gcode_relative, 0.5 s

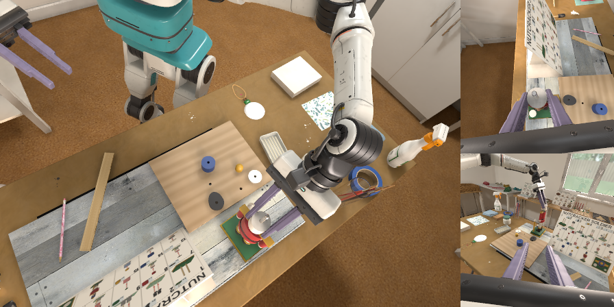R 428 44 337, 6 91 -40, 100 -6 0, 40. L 499 590 268, 45 -20 -87, -42 -91 -1, 41. Base. Camera 635 518 801, -43 -9 -90, -43 90 11

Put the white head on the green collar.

T2 G91 G1 X-0.5 Y0.2 Z-6.1 A-0.1 B-0.2 C0.0 S55.7
